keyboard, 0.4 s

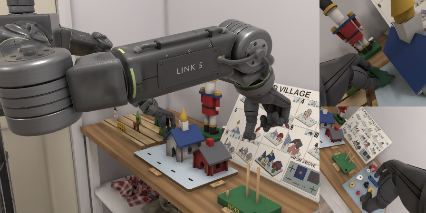R 177 233 603, 0 100 0, 69 0 72, 24, tips 13 14 91, 14 65 91, 5 36 62, -9 34 55, -18 33 50. L 19 454 1237, 14 99 -4, -82 9 -57, 0, tips 12 -34 105, 19 -46 105, 3 -47 105, -9 -36 47, -18 -35 43. Base. Camera 1280, -1 27 96, 100 4 0

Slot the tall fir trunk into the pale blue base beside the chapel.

L> f6 s1 thumb 0 -1 -1
